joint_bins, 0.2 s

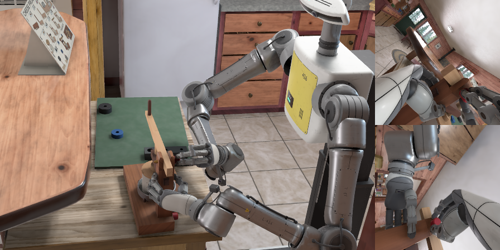R joints 59 14 -92 94 -67 -74 64, 560 188 244, 100 9 3, -9 70 71, 14, tips 16 35 133, 26 63 135, 6 66 135, -11 46 60. L joints 7 36 -6 115 93 -34 43, 600 193 186, 7 -100 0, -100 -7 0, 42, tips 14 -25 134, 26 -83 136, 8 -83 136, -11 -84 131. Torso joints 798. Base. Camera 812 1472 1163, -18 -84 -52, -98 18 5

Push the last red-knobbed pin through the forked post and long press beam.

128 128 128 128 128 128 128 3 126 110 134 130 137 131 128 138 132 128 128 128 127 128 129 130 129 128 128 72 126 147 133 130 115 130 129 120 130 128 125 128 128 128 128 128
